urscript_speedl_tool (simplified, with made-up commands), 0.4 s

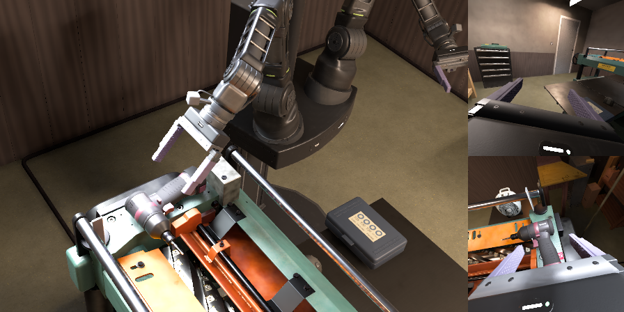R -67 1019 1002, -54 74 -40, -61 -2 79, 110. L 801 1142 1567, 17 14 -98, -98 15 -15, 110. Camera 1269, 5 69 72, 100 -7 0

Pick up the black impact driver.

right: speedl(in_tool([-0.032, -0.023, 0.000, 0.02, -0.12, -0.05]), a=5)
right: rq_move(0)
left: speedl(in_tool([0.000, 0.000, 0.000, 0.00, 0.00, 0.00]), a=5)
left: rq_move(0)
